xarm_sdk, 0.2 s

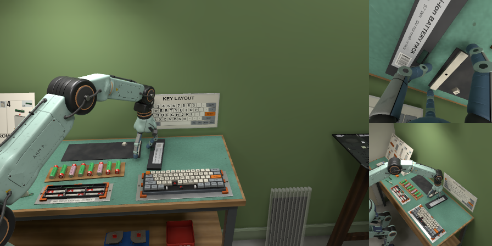R 587 -209 21, -1 0 -100, -19 98 0, 96, tips 0 -5 144, 71 41 146, -71 41 147. Base. Camera -372 -505 716, 86 11 -50, 14 -99 1
arm.set_servo_cartesian([586.6, -208.9, 20.6, 179.8, -0.6, -169.3])
arm.set_gripper_position(577)
arm.move_thumb(0.0, -4.6, 144.5)
arm.move_index(70.8, 41.1, 146.3)
arm.move_middle(-71.4, 40.7, 146.6)
base.move(0.0, 0.0, 0.0)

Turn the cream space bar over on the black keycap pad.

arm.set_servo_cartesian([586.6, -208.9, 19.1, 179.8, -0.6, -169.3])
arm.set_gripper_position(574)
arm.move_thumb(0.0, -4.4, 144.3)
arm.move_index(70.6, 41.1, 146.6)
arm.move_middle(-70.9, 40.4, 146.8)
